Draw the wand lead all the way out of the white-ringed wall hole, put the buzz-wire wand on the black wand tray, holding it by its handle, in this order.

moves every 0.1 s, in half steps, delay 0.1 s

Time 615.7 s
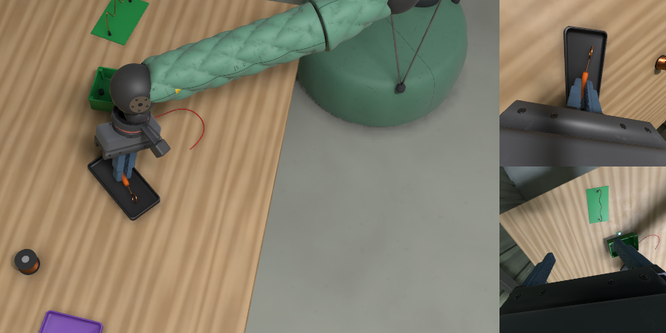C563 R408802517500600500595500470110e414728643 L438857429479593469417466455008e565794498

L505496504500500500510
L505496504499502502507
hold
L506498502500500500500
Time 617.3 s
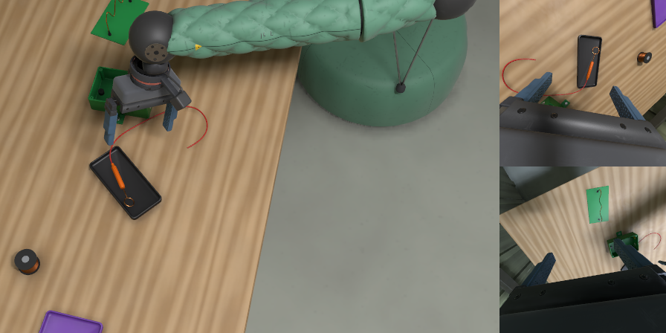C563 R408802517500600500595500470110e414727643 L449832439478592468417465456109e585779484

L516476513
L510488508
L506494502
hold
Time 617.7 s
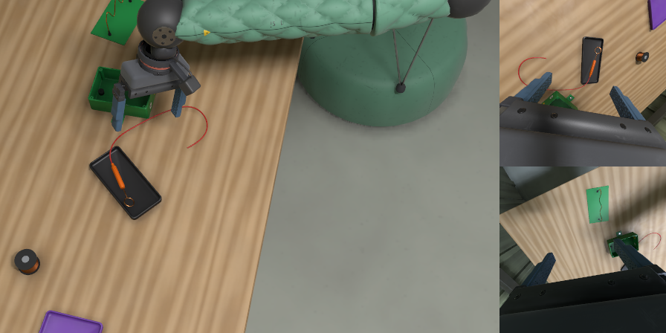C563 R408802517500600500595500470110e414727643 L452827442479593468417466455109e589775482

hold
hold
hold
hold
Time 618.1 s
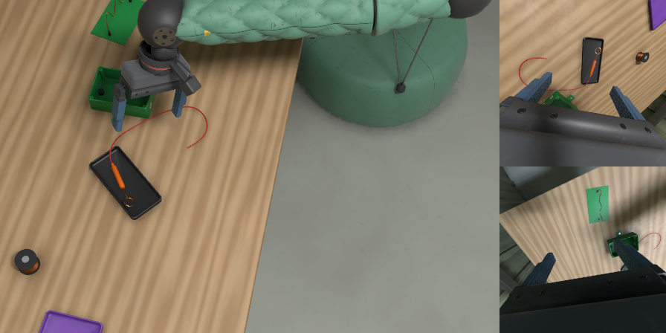C563 R408802517500600500595500470110e414727643 L452827442479593469417466455109e590775482

hold
hold
hold
hold
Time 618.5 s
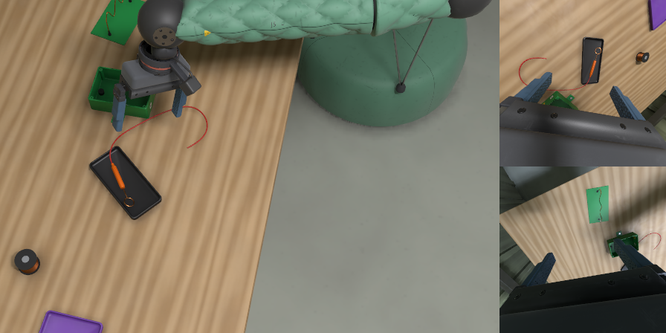C563 R408802517500600500595500470110e414727643 L452827442479593469417466455109e589775482

done
